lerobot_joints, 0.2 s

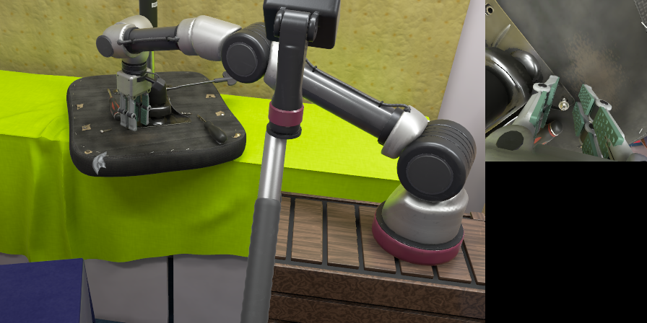R joints -68 69 37 -1 71 4, 631 629 98, 3 4 -100, -89 45 0, 34. Camera -688 214 830, 84 7 -53, 12 -99 6
{"j1.pos": -67.5, "j2.pos": 68.6, "j3.pos": 37.1, "j4.pos": -0.6, "j5.pos": 71.5, "j6.pos": 4.5, "grip.pos": 31}

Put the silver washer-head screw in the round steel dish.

{"j1.pos": -67.5, "j2.pos": 68.6, "j3.pos": 37.1, "j4.pos": -0.5, "j5.pos": 71.5, "j6.pos": 4.4, "grip.pos": 0}
